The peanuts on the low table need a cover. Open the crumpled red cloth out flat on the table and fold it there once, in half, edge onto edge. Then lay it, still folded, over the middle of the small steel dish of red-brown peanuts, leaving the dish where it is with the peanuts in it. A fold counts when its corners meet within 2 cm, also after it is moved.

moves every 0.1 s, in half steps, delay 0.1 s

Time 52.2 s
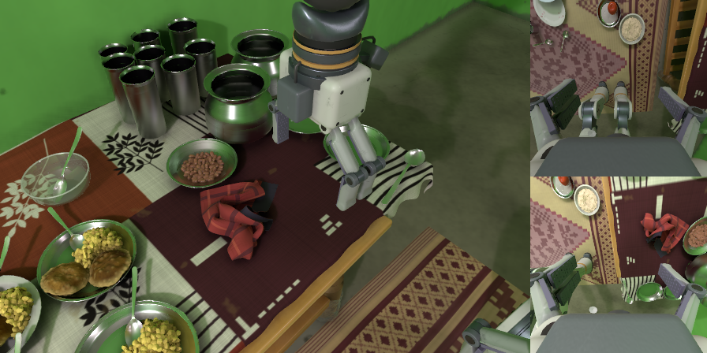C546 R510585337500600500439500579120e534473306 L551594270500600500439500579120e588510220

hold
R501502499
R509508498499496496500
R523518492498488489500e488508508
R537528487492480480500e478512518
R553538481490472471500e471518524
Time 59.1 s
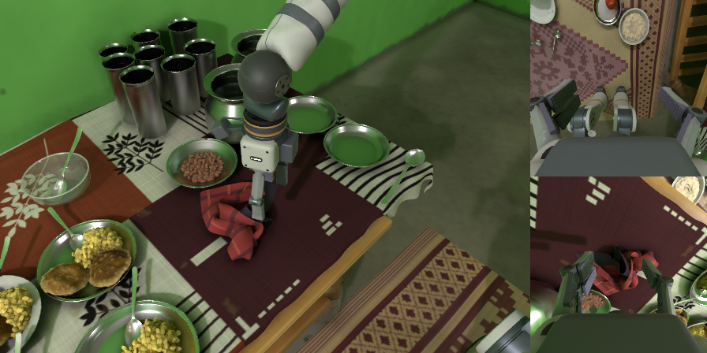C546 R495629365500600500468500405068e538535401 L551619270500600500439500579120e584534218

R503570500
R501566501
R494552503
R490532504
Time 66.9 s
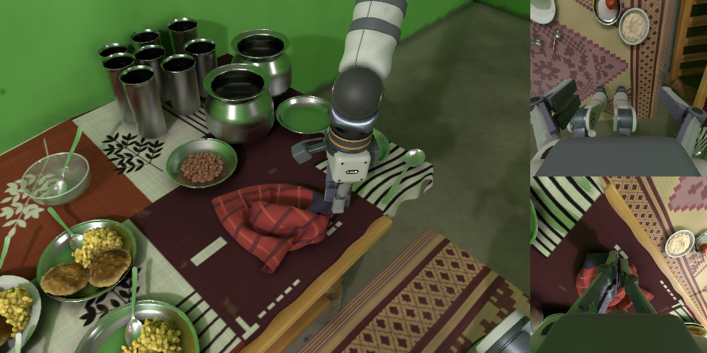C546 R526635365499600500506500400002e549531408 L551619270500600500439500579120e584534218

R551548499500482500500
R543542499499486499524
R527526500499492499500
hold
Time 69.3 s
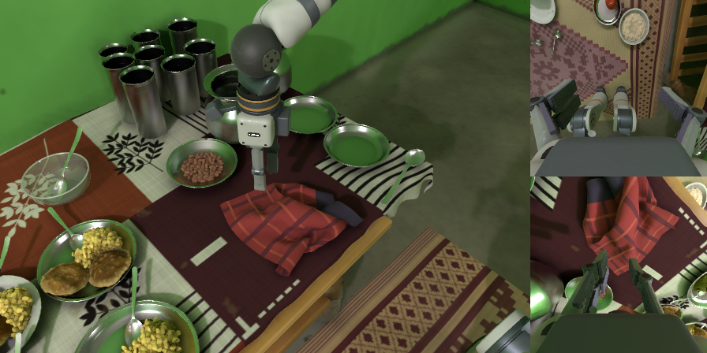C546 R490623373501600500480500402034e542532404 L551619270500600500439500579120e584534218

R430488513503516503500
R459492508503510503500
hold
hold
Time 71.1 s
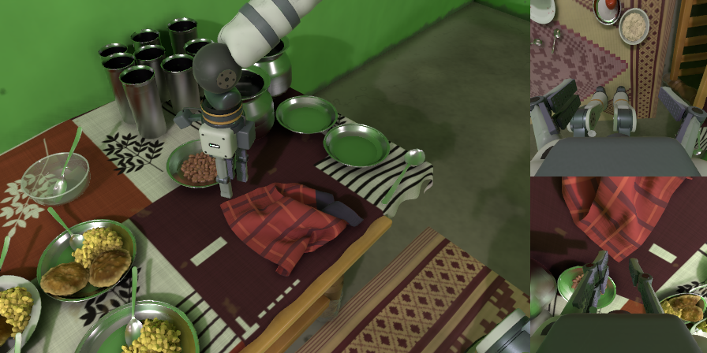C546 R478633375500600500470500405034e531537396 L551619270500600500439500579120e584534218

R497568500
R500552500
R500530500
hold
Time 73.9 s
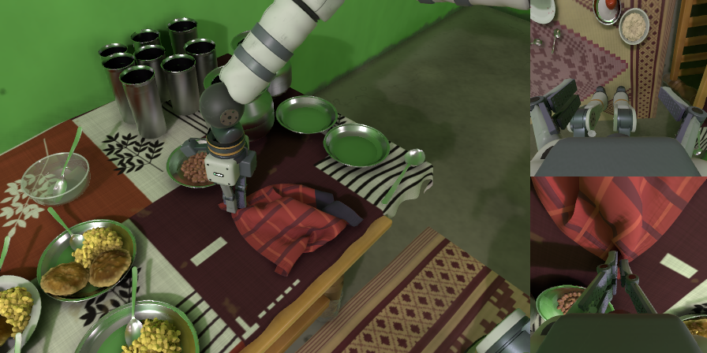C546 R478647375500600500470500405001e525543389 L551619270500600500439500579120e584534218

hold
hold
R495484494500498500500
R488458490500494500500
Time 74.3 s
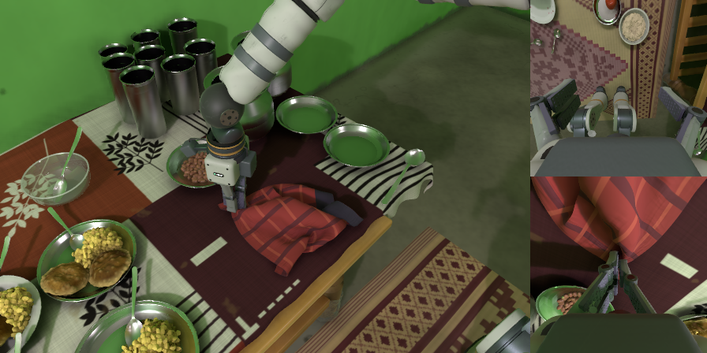C546 R478647375500600500470500405001e525543389 L551619270500600500439500579120e584534218

R474428481500490500500
R466418475499488499500
R446446460499478499500
R434486449499470499500
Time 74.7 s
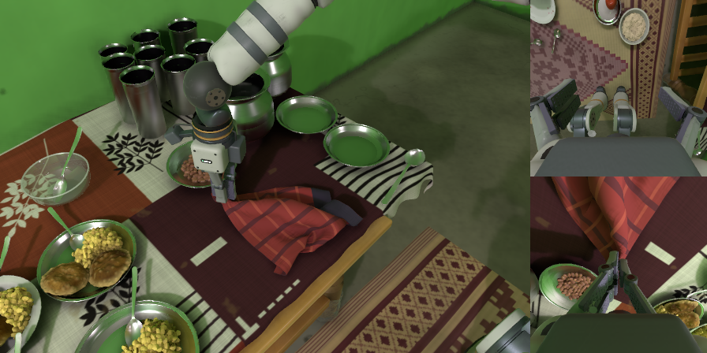C546 R473635372500600500476500403001e526540391 L551619270500600500439500579120e584534218

R433524448500468500500
R444542457501474501500
R459548467501482501500
R468542475500486503500
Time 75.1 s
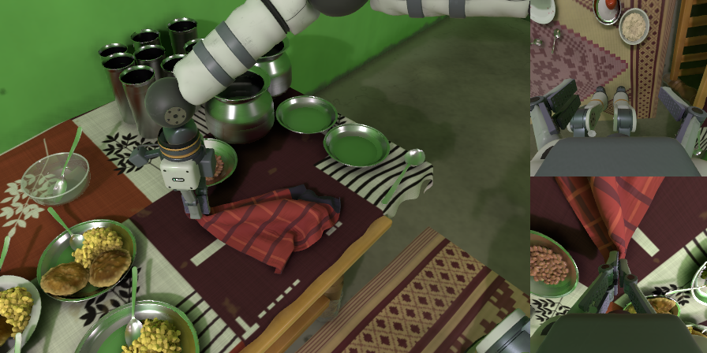C546 R462639363501600500495500400000e518545379 L551619271500600500439500579120e584534218

R481526485
R489512494
hold
R499502501500500500500
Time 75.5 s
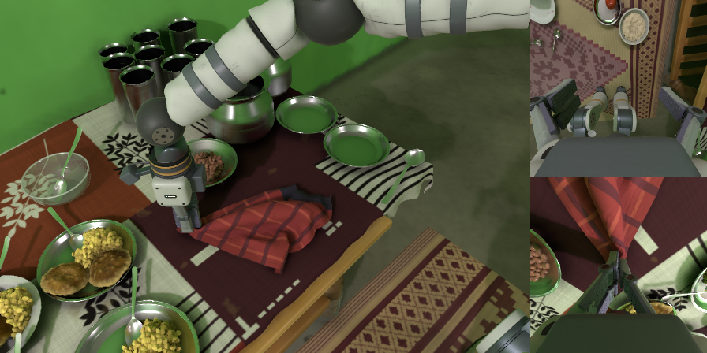C546 R459643360500600500499500400000e515550371 L551619270500600500439500579120e584534218

hold
hold
R500500500
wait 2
R499508499501500504500
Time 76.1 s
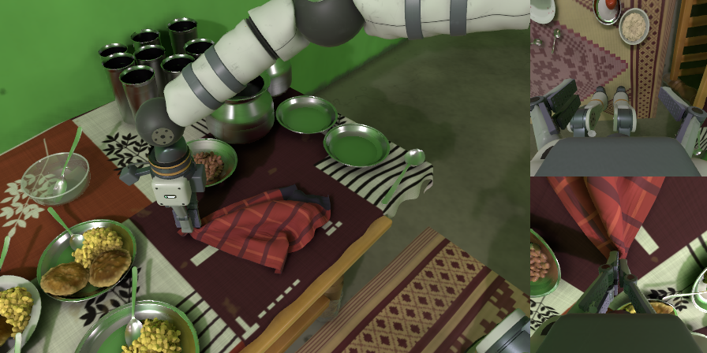C546 R458643360500600499499499400000e515550370 L551619270500600500439500579120e584534218

R497516500501500507526
R497516500503500506500
hold
hold
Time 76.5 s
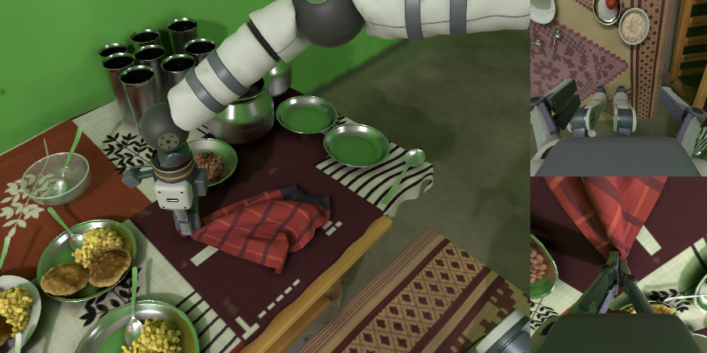C546 R458646360497600500499500400000e515551370 L551619270500600500439500579120e584534218

hold
hold
hold
hold
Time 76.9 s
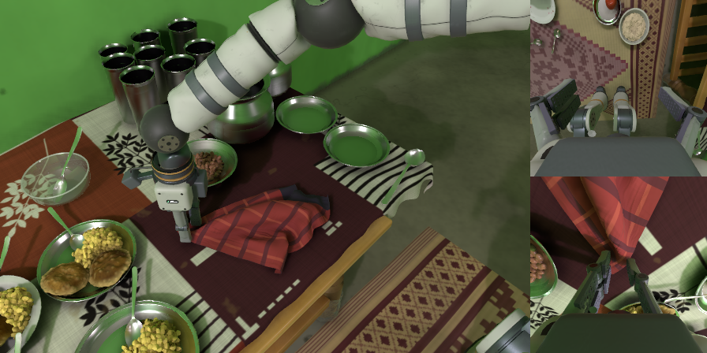C546 R458646360497600501499501400026e515551370 L551619270500600500439500579120e584534218

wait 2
R500476500500500500503
R501450501500502500508
R511426506500506500500
R526422511500516500500
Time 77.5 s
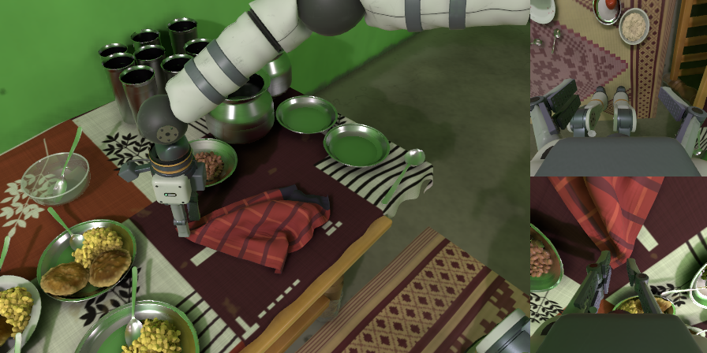C546 R458642360496600501499501400026e516548373 L551619270500600500439500579120e584534218

R544434522499544499500
R560452529499572499500
R572466534497592497500
R581472537496596498500
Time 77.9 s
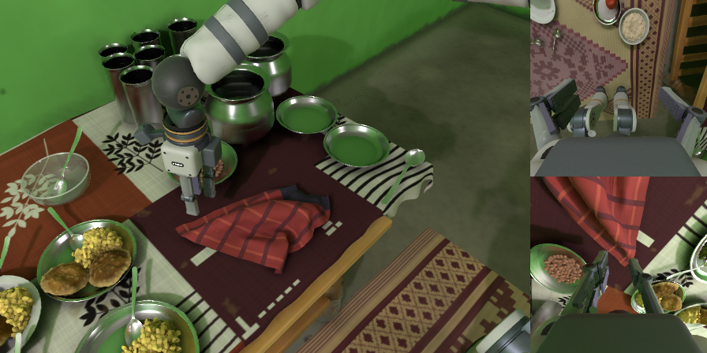C546 R465629364496600501475500403034e522539385 L551619270500600500439500579120e584534218

R585474539496596498500
R586476540497596497500
R585476539496596496500e570482555 Le499500501
R586476540496596496500
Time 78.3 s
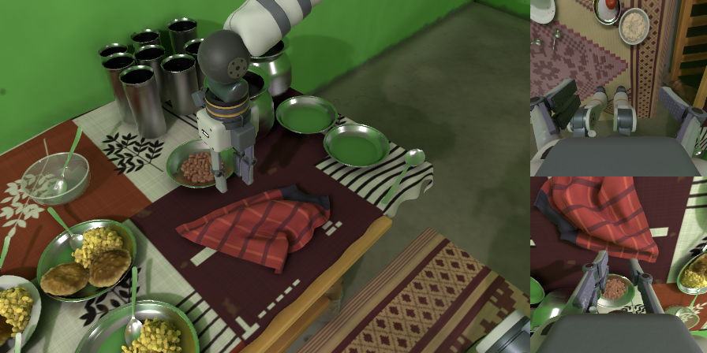C546 R482623372497600501419498442034e535536399 L551619270500600500439500579120e584534218

R587476542497598497500
R585474539497596497500
R576478536497588497500
R564482531497574497500
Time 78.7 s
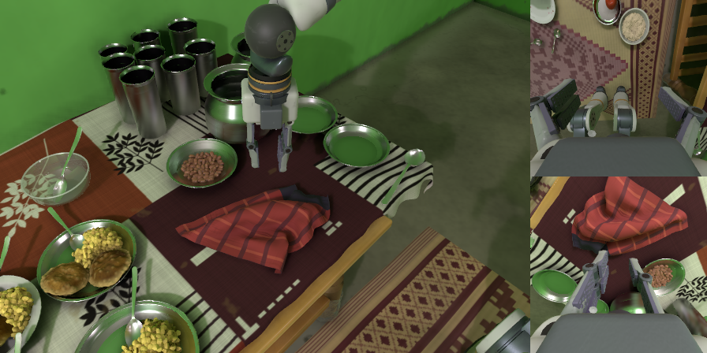C546 R497618379498600501400498499034e549532408 L551619270500600500439500579120e584534218

R542490519499548496500
R519496509
hold
hold
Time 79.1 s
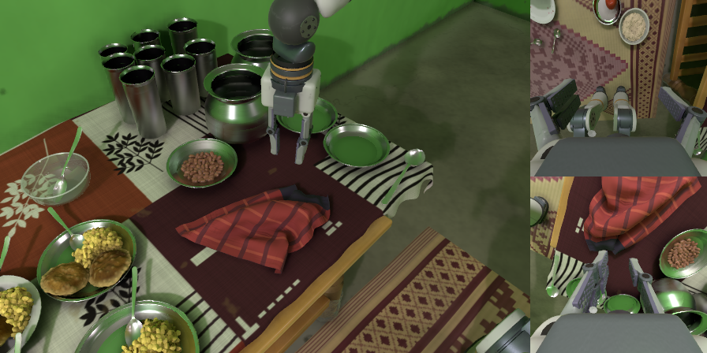C546 R504616382499600500404499527034e558530412 L551619270500600500439500579120e584534218

hold
R496516501500524500497
R490534504500552500496
R487550507500572500500
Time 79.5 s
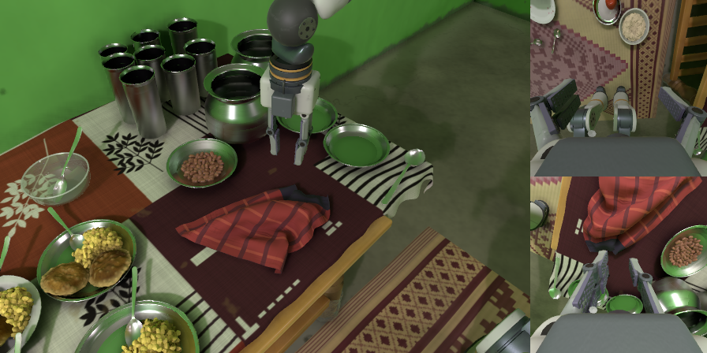C546 R504618382500600500406500535034e558530412 L551619270500600500439500579120e584534218

R486554505500580500500
R486556505500582500500
R486556505500584500497
R488558505500578500500
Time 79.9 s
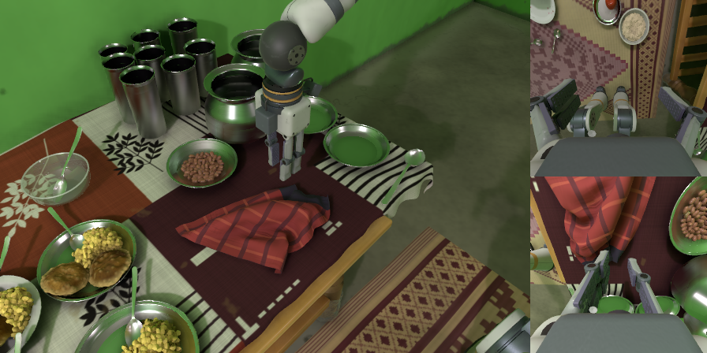C546 R501629383501600500436500577028e551532409 L551619270500600500439500579120e584534218

R491558505500568500500
R494560503501542501500
R497562503
R499552501
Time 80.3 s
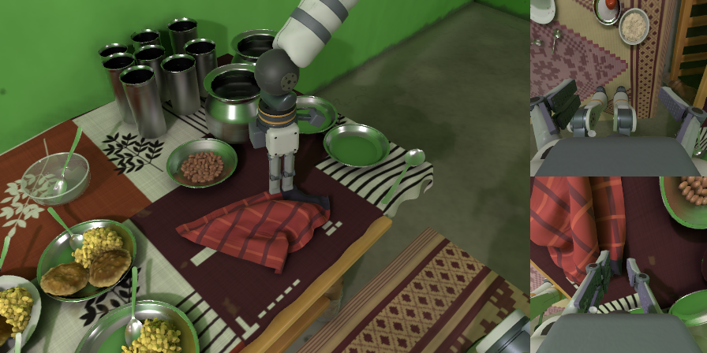C546 R500640384501600500469500595027e544535406 L551619270500600500439500579120e584534218

R499536501499500501473
R499516499
hold
hold
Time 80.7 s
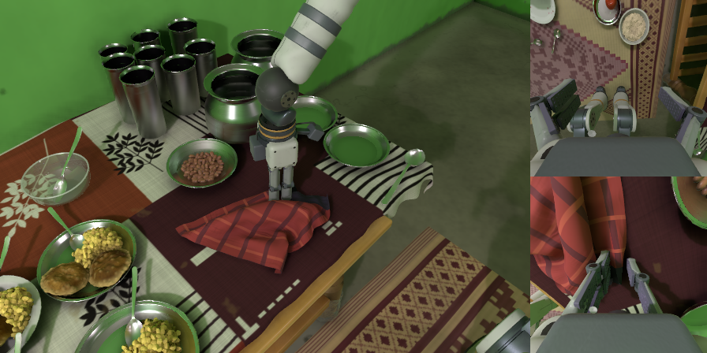C546 R499646384500600499470501595027e539537402 L551619270500600500439500579120e584534218

hold
hold
hold
hold
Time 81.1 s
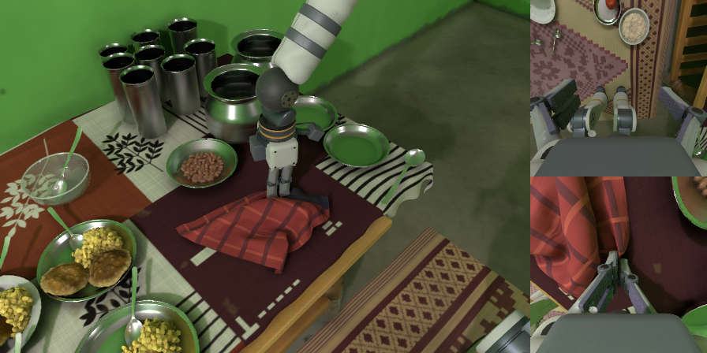C546 R499646384500600499470501595002e539537402 L551619270500600500439500579120e584534218

hold
R501502501
hold
hold
R500500500
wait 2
R495482507500494500500
R491462514501486499500
R483440526500478500500
R476436536500470500500
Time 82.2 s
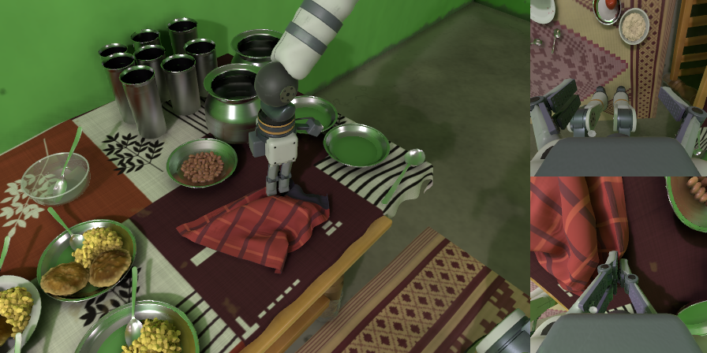C546 R499643385500600500466500594002e541536404 L551619270500600500439500579120e584534218

R467454552500458500500
R462486556501450499500
R464508555503450500500
R470516547501458501500
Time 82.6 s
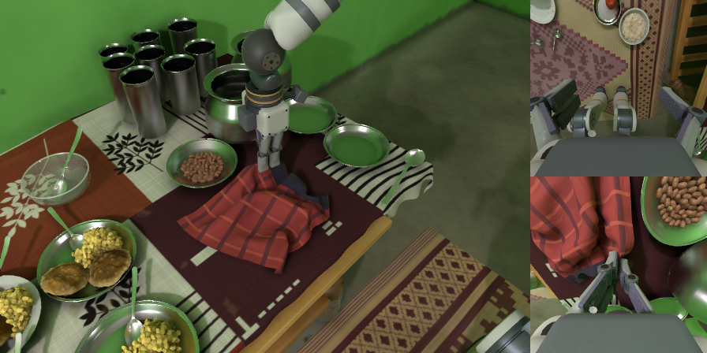C546 R493635394501600500445501583002e545535406 L551619270500600500439500579120e584534218

R480512529501476501500
R491506514501490501500
hold
hold
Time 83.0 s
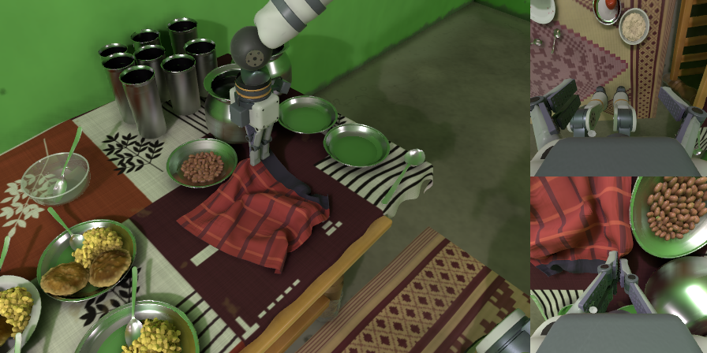C546 R489637400500600500430500571002e541536404 L551619270500600500439500579120e584534218

hold
R503516497
R509530495497500500500
R515538489
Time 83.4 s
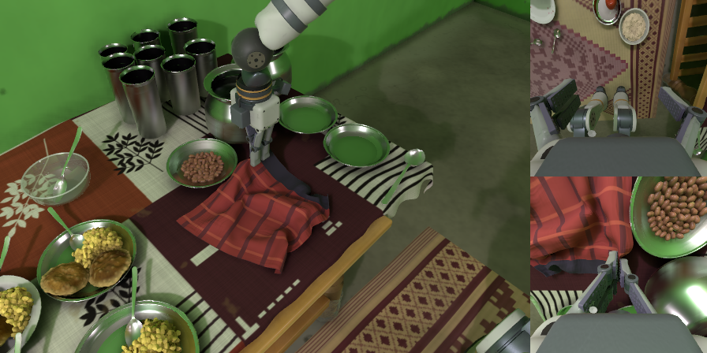C546 R490639400500600501430500571002e541536404 L551619270500600500439500579120e584534218

R519532485
R522526480
R522522480500500500522
R516514485
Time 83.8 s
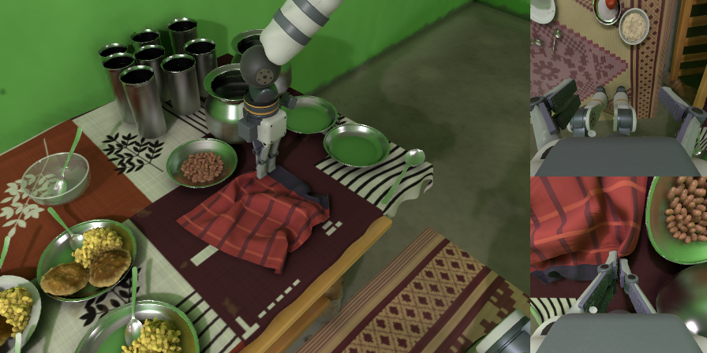C546 R493644398500600500430500571002e539537402 L551619270500600500439500579120e584534218

hold
hold
hold
hold
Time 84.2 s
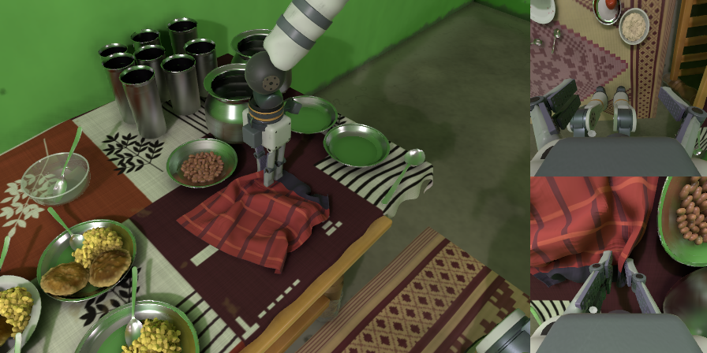C546 R495646396500600500430500571020e539537402 L551619270500600500439500579120e584534218

hold
hold
R500474500500500500506
R501448499500498500514
R513422491500490500500
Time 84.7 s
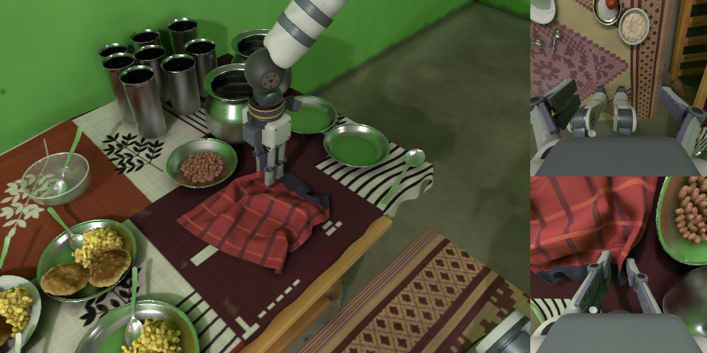C546 R495643396500600500430500571024e539537403 L551619270500600500439500579120e584534218

R529414481500478500500
R555422468500452500500
R577436459501426499500
R594450449501410499500
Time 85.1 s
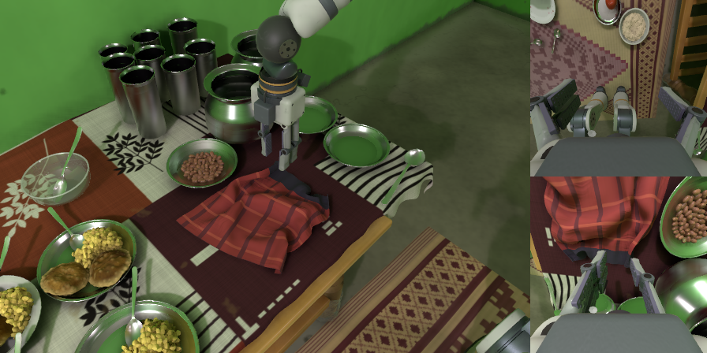C546 R501628392499600500417500556038e552533410 L551619270500600500439500579120e584534218

R597454446500408497500e569474518
R587462450499420499500
R570472460499436499500
R541484476499462499500
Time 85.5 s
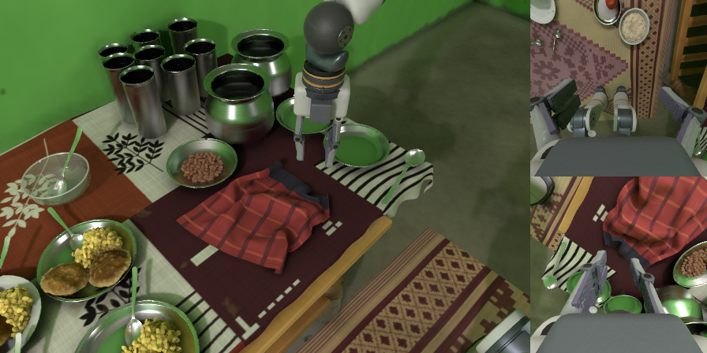C546 R518620382499600501400499504038e566527413 L551619270500600500439500579120e584534218

R517494489500482497500
hold
hold
hold
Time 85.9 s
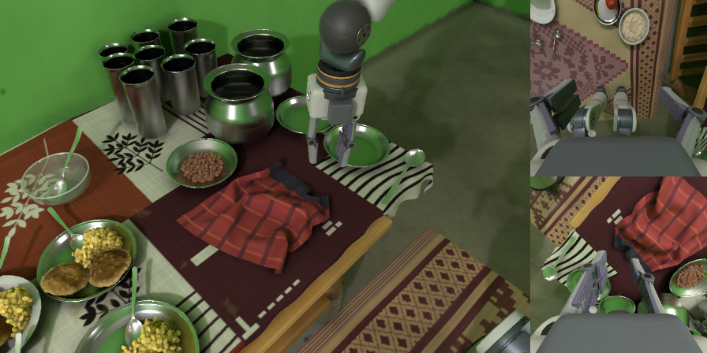C546 R522619380500600501400500492038e568526414 L551619270500600500439500579120e584534218

R501524499499504499497
R503552497497508500500
R506584495497512500500
R506602495499514501492
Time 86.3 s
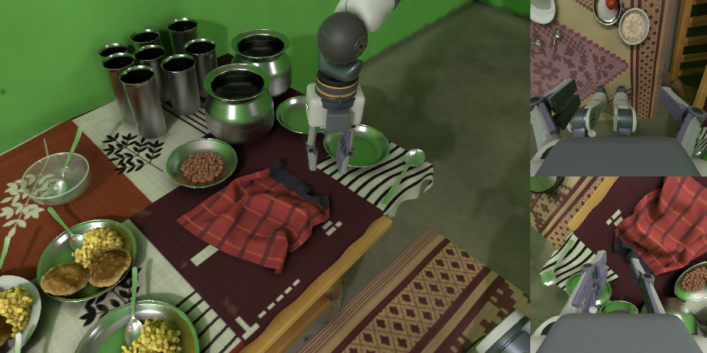C546 R522625380500600500400500495038e566527413 L551619270500600500439500579120e584534218

R506602495500510500500
R503590497
R501562499
R500540500
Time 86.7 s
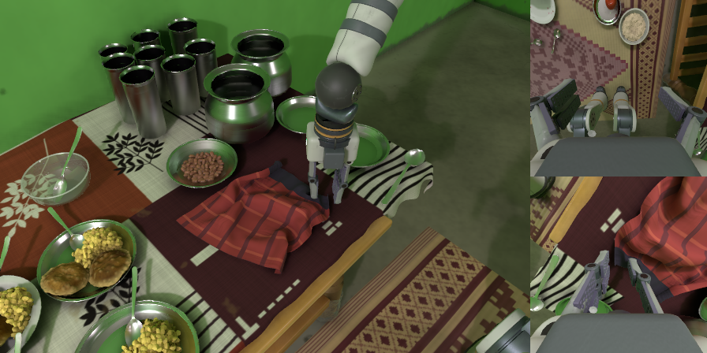C546 R523643379501600500400501501030e554533410 L551619270500600500439500579120e584534218

R500518500
hold
R501502499500500500470
hold
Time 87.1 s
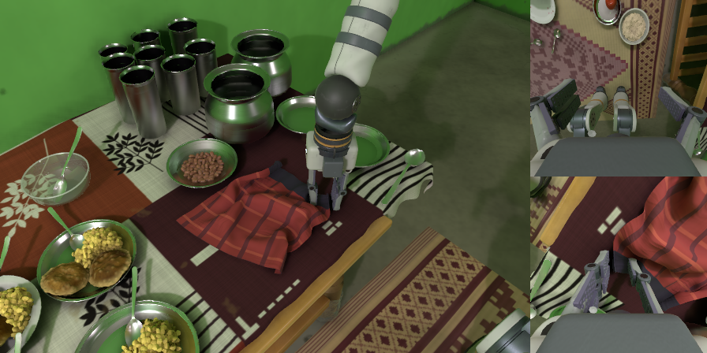C546 R523647379500600500400500501030e549534408 L551619270500600500439500579120e584534218

hold
R500504497
hold
hold
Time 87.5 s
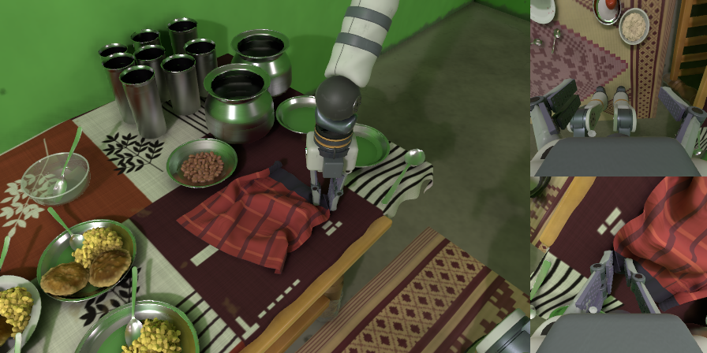C546 R523647379500600500400500501007e549534408 L551619270500600500439500579120e584534218

R500500500
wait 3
R500502503
hold
R500502500
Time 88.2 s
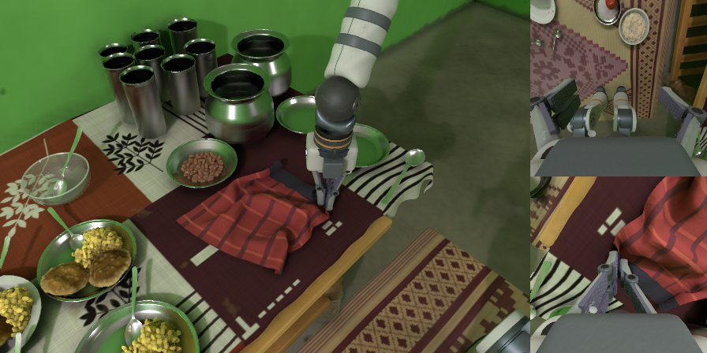C546 R523647379500600499400500501002e549535408 L551619270500600500439500579120e584534218

hold
hold
R505478493
R513456485
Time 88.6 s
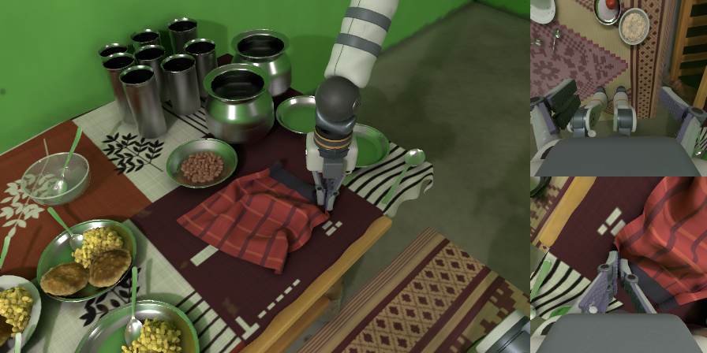C546 R523647379500600500400500501002e549535408 L551619270500600500439500579120e584534218

R528442466e549486520
R543450449e536496513
R549486441
R548522443
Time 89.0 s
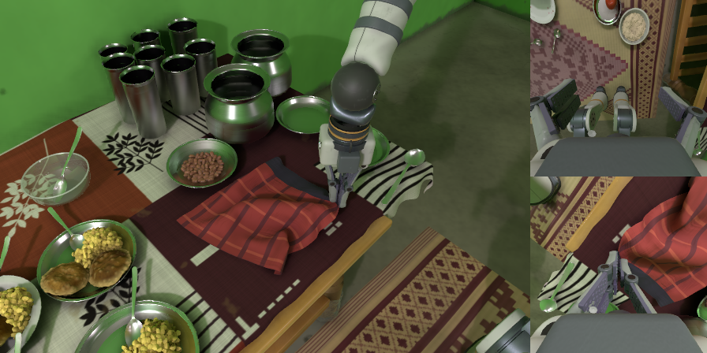C546 R527638374500600500400500501002e556533411 L551619270500600500439500579120e584534218

R539546453
R528544463500500500524
R516528479
hold
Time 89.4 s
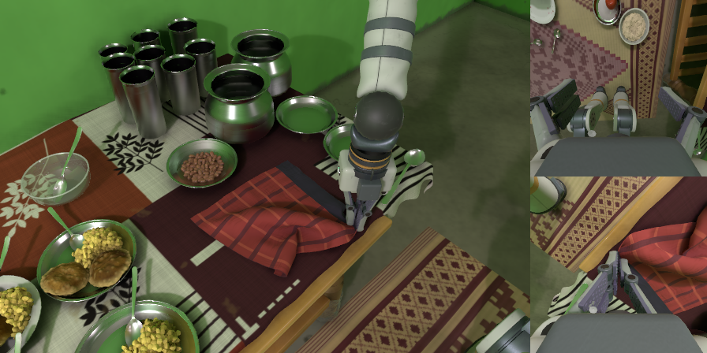C546 R535645364500600500400500501002e548537408 L551619270500600500439500579120e584534218

hold
hold
hold
hold
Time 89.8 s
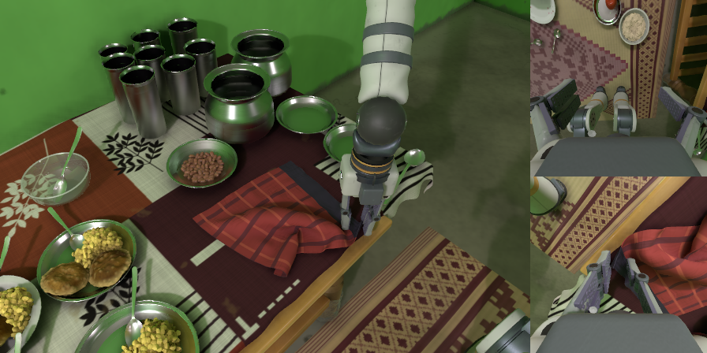C546 R536646363500600500400500501026e546537406 L551619270500600500439500579120e584534218

hold
R501480501
R499456499
R488428492500504500500
R472418482500508500500
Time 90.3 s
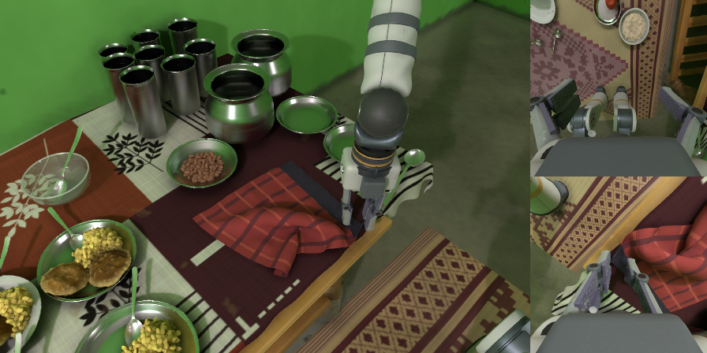C546 R536640363500600500400500501026e550536408 L551619270500600500439500579120e584534218

R449428465500518500500
R427450450500528500500
R412468440500536500500
R408474438500536500500
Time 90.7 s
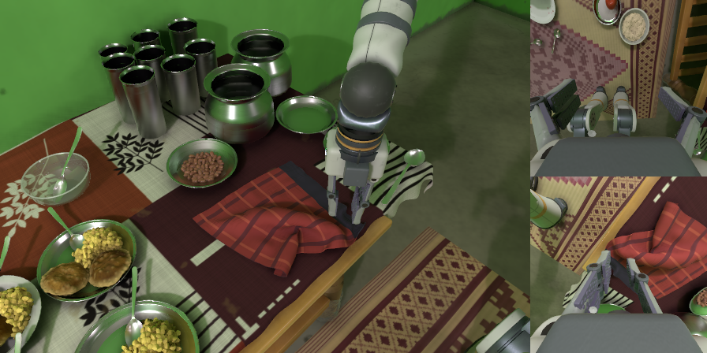C546 R528629358500600500401500511026e552535409 L551619270500600500439500579120e584534218

R409476437500536500500
R411476438500534500500
R426480449500528500500
R442484461499522501500
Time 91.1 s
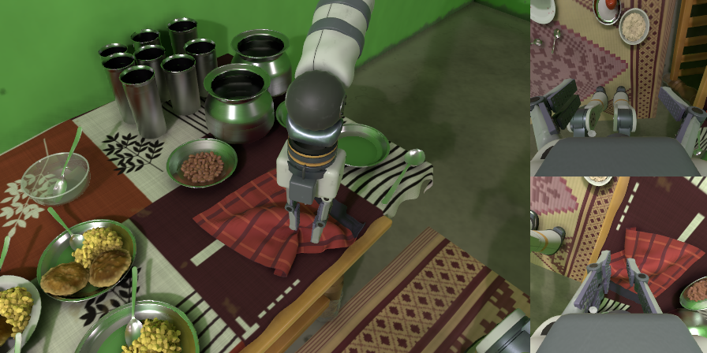C546 R511625346501600500406501534026e537537401 L551619270500600500439500579120e584534218

R467492479
hold
hold
hold
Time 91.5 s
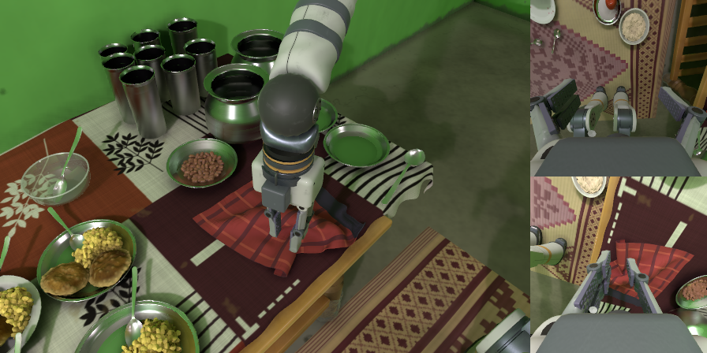C546 R503622341501600500410501543026e531537396 L551619270500600500439500579120e584534218

hold
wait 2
R501502501
hold
hold
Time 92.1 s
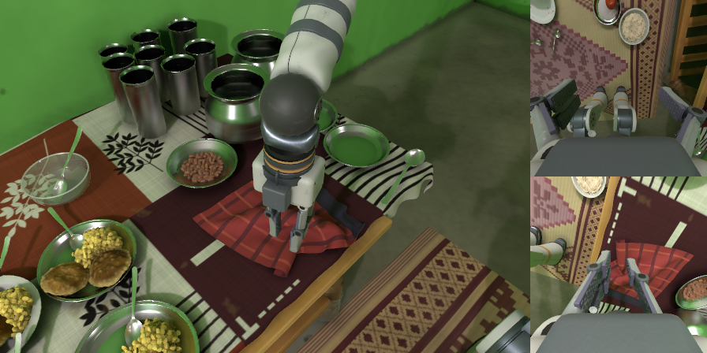C546 R503622341500600500410501543026e531537396 L551619270500600500439500579120e584534218

hold
R500520500
R500542500500498500500
R500572500501496501500
R500586500501494501500
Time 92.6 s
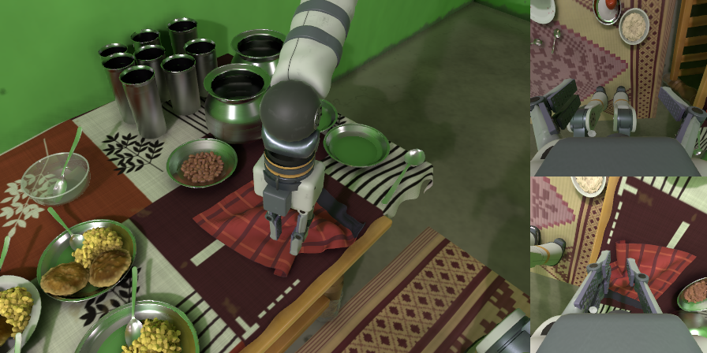C546 R503626341500600500410501543026e530537395 L551619270500600500439500579120e584534218

R500586500
R500574500
R501554499
R500534500
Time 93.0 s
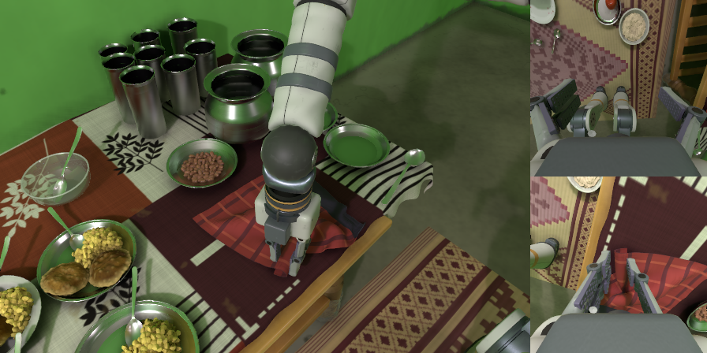C546 R503642341500600501408500540026e523540387 L551619270500600500439500579120e584534218

R500516500
hold
hold
R500500500500500500474
